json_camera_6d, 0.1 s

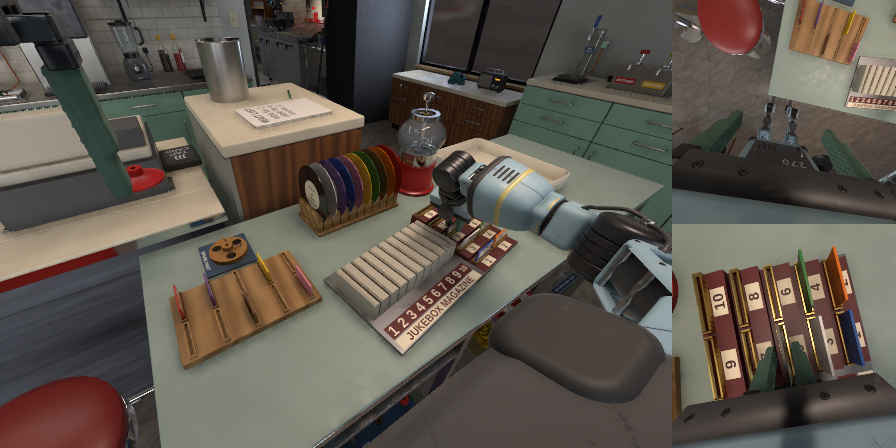R 326 1 786, 32 56 77, 64 47 -61, 22. L -192 -11 157, 0 78 62, 85 -33 42, 110. Base. Head -32 38. Camera 554, 0 -79 -62
{"right": {"position": [0.326, 0.001, 0.786], "rotation": [0.698, -0.685, 0.208, 0.642, 0.470, -0.606], "gripper": 0.022}, "left": {"position": [-0.192, -0.011, 0.157], "rotation": [-0.531, -0.527, 0.664, 0.847, -0.329, 0.417], "gripper": 0.110}, "base": [0.000, 0.000, 0.000], "head": [-0.560, 0.667]}

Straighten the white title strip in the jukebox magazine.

{"right": {"position": [0.326, 0.001, 0.786], "rotation": [0.699, -0.684, 0.206, 0.640, 0.472, -0.606], "gripper": 0.022}, "left": {"position": [-0.192, -0.011, 0.157], "rotation": [-0.531, -0.527, 0.664, 0.847, -0.329, 0.417], "gripper": 0.110}, "base": [0.000, 0.000, 0.000], "head": [-0.559, 0.667]}
